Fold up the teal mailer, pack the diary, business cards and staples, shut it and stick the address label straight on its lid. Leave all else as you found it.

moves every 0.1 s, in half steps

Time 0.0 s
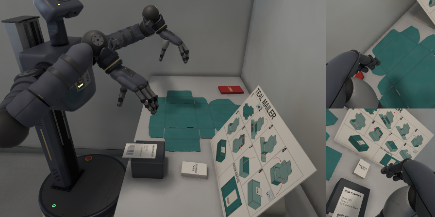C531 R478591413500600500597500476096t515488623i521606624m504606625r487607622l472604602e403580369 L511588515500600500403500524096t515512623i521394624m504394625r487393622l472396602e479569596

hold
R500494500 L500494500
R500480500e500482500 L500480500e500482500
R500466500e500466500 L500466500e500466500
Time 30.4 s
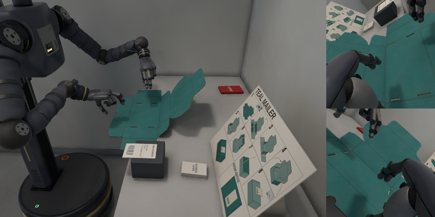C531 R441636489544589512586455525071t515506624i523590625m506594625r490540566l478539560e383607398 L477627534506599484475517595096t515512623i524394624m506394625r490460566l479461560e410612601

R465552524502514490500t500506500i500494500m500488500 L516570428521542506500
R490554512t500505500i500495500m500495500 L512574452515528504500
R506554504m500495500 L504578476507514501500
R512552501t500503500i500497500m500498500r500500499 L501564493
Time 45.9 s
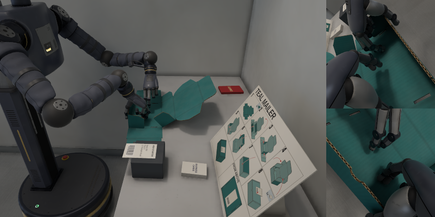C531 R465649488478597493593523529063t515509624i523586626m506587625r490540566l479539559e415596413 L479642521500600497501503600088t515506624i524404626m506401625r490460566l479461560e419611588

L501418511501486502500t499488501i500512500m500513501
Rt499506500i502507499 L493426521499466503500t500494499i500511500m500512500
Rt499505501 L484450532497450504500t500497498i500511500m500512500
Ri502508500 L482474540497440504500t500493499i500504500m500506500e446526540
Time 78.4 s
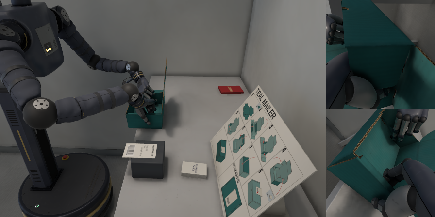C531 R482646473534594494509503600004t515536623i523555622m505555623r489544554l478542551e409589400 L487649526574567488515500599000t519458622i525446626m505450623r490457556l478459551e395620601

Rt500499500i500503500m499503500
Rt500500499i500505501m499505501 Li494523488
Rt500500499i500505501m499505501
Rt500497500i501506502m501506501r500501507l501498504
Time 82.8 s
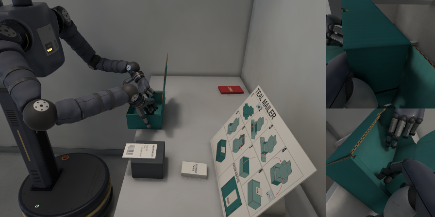C531 R483645474536593496509501600070t515504624i524589626m506589625r490540566l478539559e408590399 L488649526573567488516500599065t515493624i524413625m506413625r490460566l479461560e395620601

hold
Rr499500499
hold
R496500497499500503500 L500492500
R484498490502500508500 L500472500
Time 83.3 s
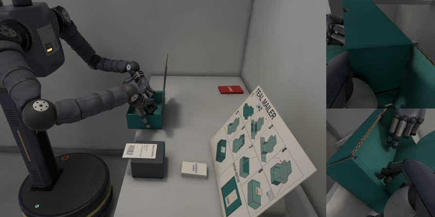C531 R483645474536593496509501600070t515504624i524589626m506589625r490540566l478539559e408589399 L487649526573567488516500599065t515493624i524413625m506413625r490460566l479461560e395620602

R473482486503502514500 L499452503500498504500
R469448486504504522500 L493438504500492518500
R475428503505508529500 L485434505498486532500
R484444541507514532500 L482430509497478548500
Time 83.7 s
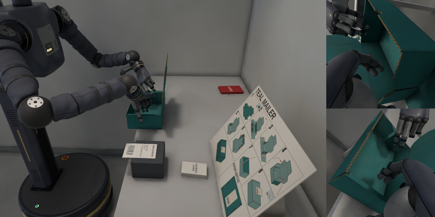C531 R476634473518598498514500599070t515504624i524589626m506589625r490540566l478539559e408585396 L485635527561579492508503600065t515493624i524413625m506413625r490460566l479461560e400617602

R492476571507518532500 L479434517492470557500
R499512576504518527500 L479446526487462551500
R502544559502514519500 L477462536480454541500e491504500
R497576530 L477478544476446529500e459518507
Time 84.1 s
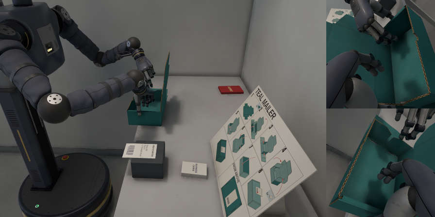C531 R475639487500600500525500597071t515504624i524589626m506589625r490540566l478539559e416588406 L479625534532595495474513596065t515493624i524413625m506413625r490460566l479461560e404615601

R499592507501502502500 L477492549475442521500e439526512
R500588500 L479496553474440515500e429528510
R500578500 L478498555474438510500e422530500
R497566499 L476504556475438508500e413532491
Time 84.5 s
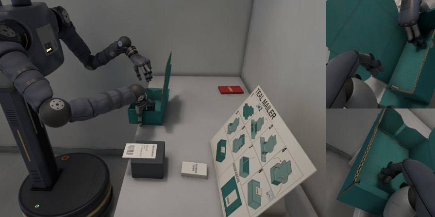C531 R475651488502600503526497597073t515501624i524590625m506589625r490540566l478540559e415594410 L473624545526596489434526570065t515493624i524413625m506413625r490460566l479461560e389621603

R493576495t500503501l501500501 L481518556477438502500e402534477
R494576492t500505501i500498500 L486532558479438494500e386536458
R511508499501500502500m500501501l501499501 L513506496501502502500e505498502
Rt500506501m500502502 Le558484523
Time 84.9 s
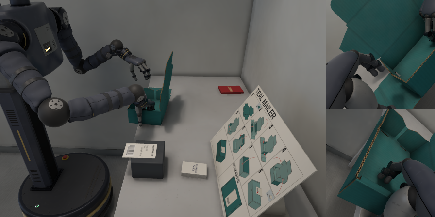C531 R475651488502600503525497597072t515503624i524590625m506590625r490540566l479540560e415595410 L470626551529595486420532550065t515493624i524413625m506413625r490460566l479461560e375626599

hold
Rt498505500i500501500m501500500
Rm500501500
R498510496t499504500
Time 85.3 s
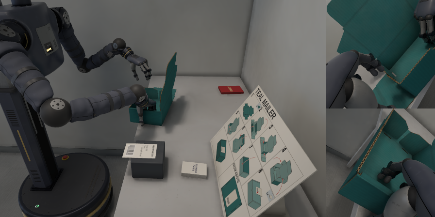C531 R477651489502600504526496597071t515504624i524590625m506590625r490540566l479539560e415595411 L471625550527595487423530556065t515493624i524413625m506413625r490460566l479461560e379625601

R501508497m500499500
R501506497
R498504496
R499502498
R499494498t500501500i500494500m500495500
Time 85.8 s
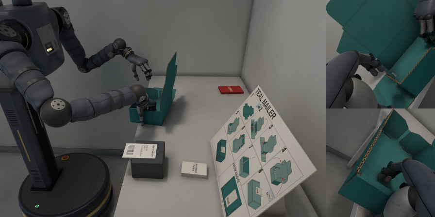C531 R477651488502600504525496597070t515505624i524590625m506591625r490540566l479539560e415594410 L472625549527595487423529556065t515493624i524413625m506413625r490460566l479461560e379624601

R498478496
R500466491496500497500t500499500i500494500m500495500
R502468486491502491500i500495500m500495500
R504476480486504485500i500495500m500495500
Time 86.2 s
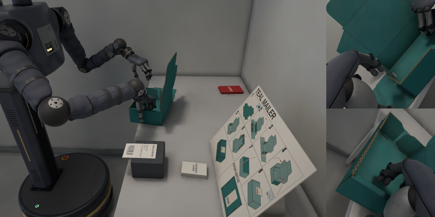C531 R477646487504600500526498597063t515505624i524583625m506584625r490540566l479539560e415592408 L472625549527595487423529556065t515493624i524413625m506413625r490460566l479461560e379624601

R506484475480504483500i500495500m500495500
R505490478483504484500i500495500m500495500
R503496488491502491500i500495500m500495500
Ri500495500m500495500
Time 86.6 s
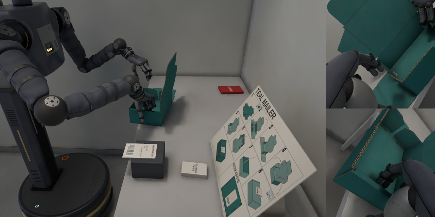C531 R478644482515598489529506596056t515505624i523576625m506577625r490540566l479539560e414589405 L472625549527595487423529556065t515493624i524413625m506413625r490460566l479461560e379624601

Ri500495500m500495500
Ri500496500m500495500
Ri500496500m500495500
Ri500496500m500495500
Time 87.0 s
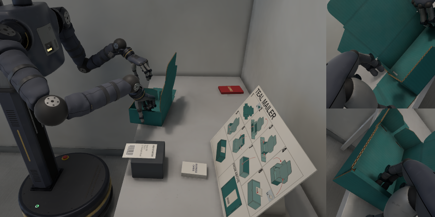C531 R478644482515598489529506596051t515505624i523571625m506572625r490540566l479539560e414589405 L472625549527595487423529556065t515493624i524413625m506413625r490460566l479461560e379624601

Ri500496500m500495500
Ri500496500m500495500
Ri500496500m500495500
Ri500496500m500495500
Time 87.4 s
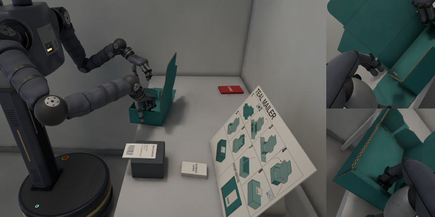C531 R478644482515598489529506596045t515505624i523565625m506564625r490540566l479539560e414589405 L472625549527595487423529556065t515493624i524413625m506413625r490460566l479461560e379624601

Ri500495500m500495500
Ri500495500m500495500
Ri500495500m500495500
Ri500495500m500495500
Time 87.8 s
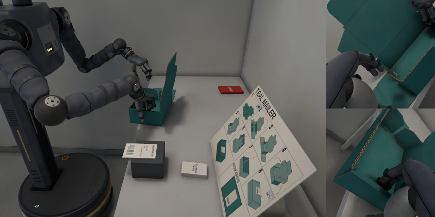C531 R478644482515598489529506596039t515505624i524559625m506558625r490540566l479539560e414589405 L472625549527595487423529556065t515493624i524413625m506413625r490460566l479461560e379624601

Ri500495500m500495500
Ri500495500m500495500
Ri500495500m500495500
Rt500504500i500496500m500498500
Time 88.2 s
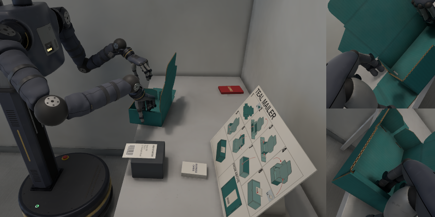C531 R478644482515598489529506596033t515505624i524553626m506553626r490540566l479539560e414589405 L472625549527595487423529556065t515493624i524413625m506413625r490460566l479461560e379624601

Rt500515499i499495498m500496497r500501499l500500499
Rt501526497i498491496m499490495r500500497l500500497
Rt502531495i497487495m499487494l501500497
Rt502522495r500500497
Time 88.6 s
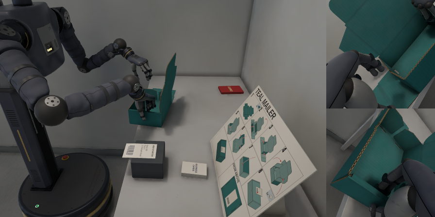C531 R478644482515598489529506596005t516525623i523545623m506546623r490540563l479539557e414589405 L472625549527595487423529556065t515493624i524413625m506413625r490460566l479461560e379624601

Rt501518495i497489496m499489495r500500497l501501497
Rt501520495
Rt502521494m498489495r500500497l500500498
R499500498r500501497l500500498
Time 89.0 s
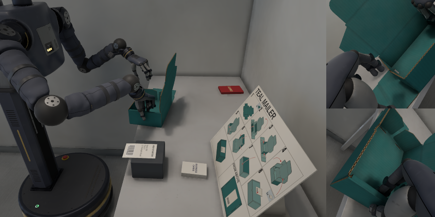C531 R478643482515598489528506596004t515525624i521544623m506544623r490540560l479540555e414589405 L472625549527595487423529556065t515493624i524413625m506413625r490460566l479461560e379624601

hold
hold
R499502498500494500500r500501498l500501498
R497502495500490500500
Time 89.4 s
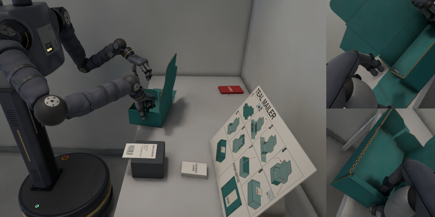C531 R478643482515598490526506596004t515525624i520544623m506544624r490541557l478540552e414589405 L472625549527595487423529556065t515493624i524413625m506413625r490460566l479461560e379624601

R496502493500488500500
R496502493500486500500r500501499l500501499 L500500500
R496502493500486500500
R496502493500486500500
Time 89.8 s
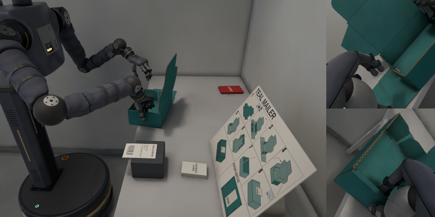C531 R477643480516598491516506599004t516525624i520545624m506543623r490542556l478541551e414588404 L472625549527595487423529556065t515493624i524413625m506413625r490460566l479461560e379624601

R496502493500486500500
R496502493500486500500t500521493r499501500
hold
hold
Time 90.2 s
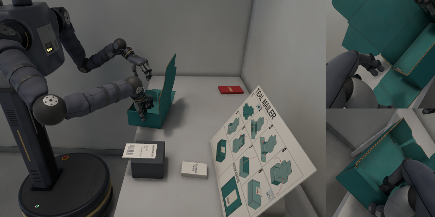C531 R477643480517598493508506599004t517525623i521545624m506543623r490543556l478542551e414588404 L472625550527595487423529556065t515493624i524413625m506413625r490460566l479461560e379624601

Rt498521494
hold
L506500504502500504500
L536506523510494520500
L568512543516486537500
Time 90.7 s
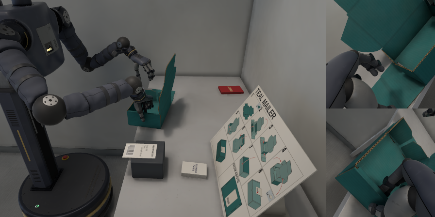C531 R477643479517598493508506599004t517525623i520545624m506543623r490543556l478542551e414588404 L477626553518598492418519555065t515493624i524413625m506413625r490460566l479461560e384623601

L584520548519482544500
L578532542517482540500
L557552521514486529500
L537568502508490516500
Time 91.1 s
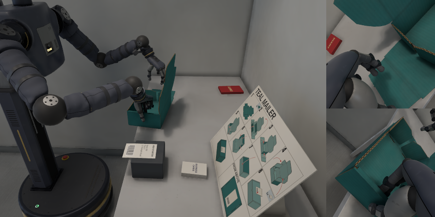C531 R477643479517598493508506599004t517525623i520545624m506543623r490543556l478542551e414588404 L490636560491600504411490545065t515493624i524413625m506413625r490460566l479461560e406616598

Rt497521493 L524574495506490508500
L519572493504492505500
L511556495
L501538497500498500500
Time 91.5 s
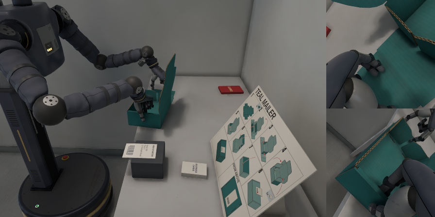C531 R477643479517598493508506599004t516525623i520545624m506543623r490543556l478542551e414588404 L494649560487599506410486541065t515493624i524413625m506413625r490460566l479461560e407617594

L482520500500494500500
L464510504500488500500
L455510504501486502500
Rt497521494i499491496m498491494 L453510505502488504500
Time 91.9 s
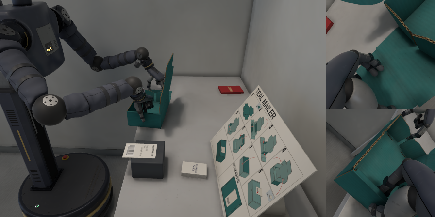C531 R477643479517598493508506599004t516524623i520544623m506543623r490543556l478542551e414588404 L487650560489599504406488533066t515493624i523411625m506413625r490460566l479461560e400620595

R501500502 L453510505502488504500i500503501m500500501
L453510505502486504500e459518498
L451510504500486504500i501505501
L455510504501488506500i501506500
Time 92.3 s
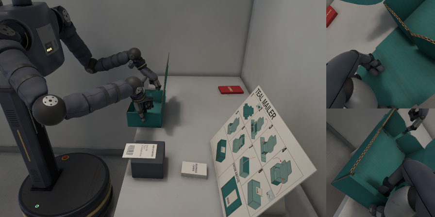C531 R477643479517598493508506599004t514524623i520543623m506543623r490543556l478542551e414588404 L478650561489599502403489523066t515493624i524411626m506413625r490460566l479461560e392624595

Rt498523493i500494497 L470510503m501500500
hold
Ri500496498m498490493 Li500501500
Ri499499499 L494510501500500504500i499499500m500503501
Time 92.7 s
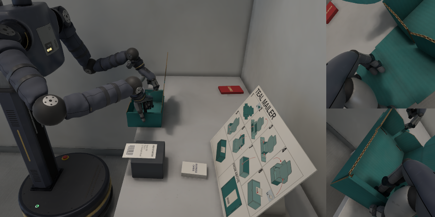C531 R477643479517598493508506599004t514524623i523543623m506543623r490543556l478542551e414588404 L476650561488599503403488522065t515493624i524416626m506411625r490460566l479461560e389624595

Li499498500m500504501
Rt499517496i499499499m499492495
Rt500506499i500499500m500497498 Lm501505501
Rt500499500i501500500m500501500 Li500499500m501506501
Rt500498500i501501501m500502500 Li500499500
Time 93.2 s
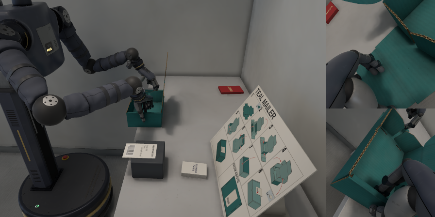C531 R477643479517598493508506599007t514523624i523545624m506544624r490543556l478542551e414588404 L476650561489599503403488521066t515493624i523414626m506411625r490460566l479461560e389624595

Rt500497500i501503501m500503500 Lm500506501
Rt500497499i501504500m500504500
Rt500491500i502524500m501521501r500499502l500499504
Rt500485501i502528501m500525502r500498506l500499503 Li500499500
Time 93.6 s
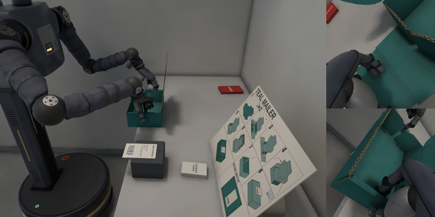C531 R477643479517598493508506599017t514518623i524549625m506552624r490543557l478541552e414588404 L476650561489599503403488522065t515493624i523414626m506413625r490460566l479461560e389624595

Rt501480501i500538500m500533502r500499504l501498506
Rt501483501m500524501l501499503
Rt501492500i499516500m500517500r500500502l500500503
Rt500501500i499506500l500500502
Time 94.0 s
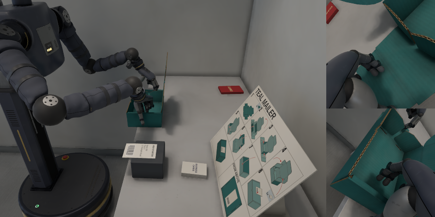C531 R477643479517598493508506599074t515497625i524587625m507586626r490541561l478540557e414588404 L476650561489599503403488522065t515493624i523413626m506413625r490460566l479461560e389624595

Rt500506500r500500502
Rt500506500r500500502
Rr500500502l501500501 Li501499499m500505500
Rr500500502l501500501
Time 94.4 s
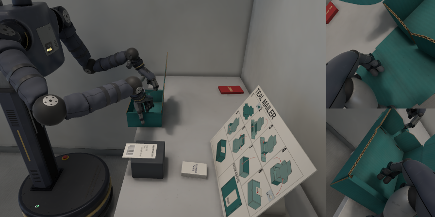C531 R477643479517598493508506599070t515504625i524589626m507589626r490541564l478539559e414588404 L476650561488599503403488522064t515493624i524413625m506414625r490460566l479461560e389624595

Lm500504500
Rr500499501
R500498500 Li500500501m500502501
R500486500r500499501 Lm500501501
R502470499 Li499500501
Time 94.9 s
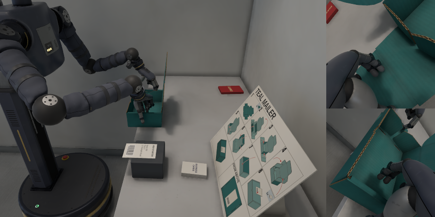C531 R477641479517598493508506599070t515504625i524589626m507589626r490540566l479539559e414588403 L476650561488599502403488522064t515493624i524413625m506415625r490460566l479461560e389624595

R501450493503500501500
R501434488504500500500 Lm500501500
R502424486507502501500e498466477 Lm500500501
R502426495511506504500 Lm500499500
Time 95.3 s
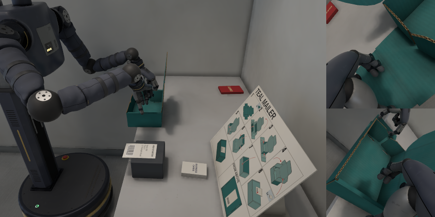C531 R477626477517599497510501600070t515504625i524589626m507589626r490540566l479539559e413582400 L476650561488599502403488522064t515493624i524413626m506415626r490460566l479461560e389624595

R503452530509512514500
R505484564504516522500
R507512574502516521500 Li500501500m500499500
R506534562502514517500
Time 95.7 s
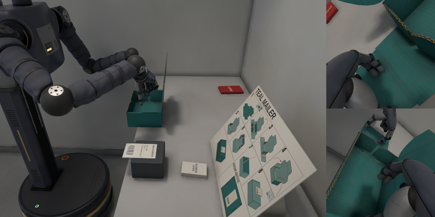C531 R477624489503600499520500598070t515504625i524589626m507589626r490540566l479539559e420582406 L476650561488599502403488522064t515493624i524413626m506415625r490460566l479461560e389624595

R502560532503508510500 Lm500498500
R500578509
R500586500 Li500501500
R501584502e490528512 Lm500498501
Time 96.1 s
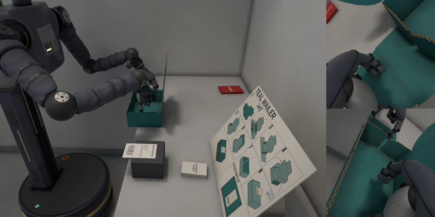C531 R477639492499600500523500597070t515504625i524589626m507589626r490540566l479539559e419589411 L476650561488599502403488522065t515493624i524413625m506414625r490460566l479461560e389624595

R503570501 Li500502500
R502554499
R500542500 Lm500497501
R500534500 L496506502
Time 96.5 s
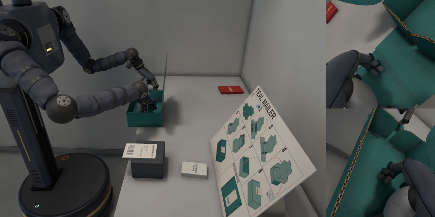C531 R477651492500600501523499597070t516503625i524589626m507588625r490540566l479539559e418593414 L476650561488599502403488522065t515493624i524413625m506413625r490460566l479461560e389624595

R501524497 L496492502502498504500
Rm499503500 L495476504501498497500
R500524496 L486468511498494481500i500499500m500501500
Rt499503500i500501500m499504501 L468474520493488463500m500502499
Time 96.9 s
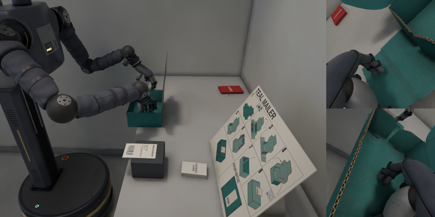C531 R477651493500600501522499597071t516502624i524589625m506588625r490540566l479539559e418593414 L473645563498600501402498518065t515493624i524414625m506412626r490460566l479461560e385625597

Rt498504500m499504501 L457480526492484453500
L459482525493486454500
Rm500504501 L476490514495492471500
Rt498505500
